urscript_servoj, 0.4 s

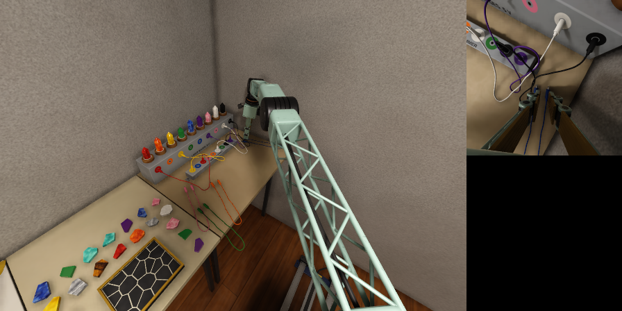R joints -2 78 26 6 74 -72, 1153 75 48, 3 10 -99, 95 -30 0, 22. Torso joints 155. Base. Head -2 40. Camera 65 207 774, 77 -3 -64, -4 -100 0
servoj([-0.0376, 1.3635, 0.4473, 0.0999, 1.2963, -1.2535])
rq_move(223)
set_torso([0.155])
set_base([0.000, 0.000, 0.0000])
set_head([-0.0361, 0.6967])

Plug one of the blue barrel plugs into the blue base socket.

servoj([-0.0418, 1.3226, 0.5598, 0.1007, 1.2189, -1.2562])
set_base([0.000, 0.000, -0.0002])
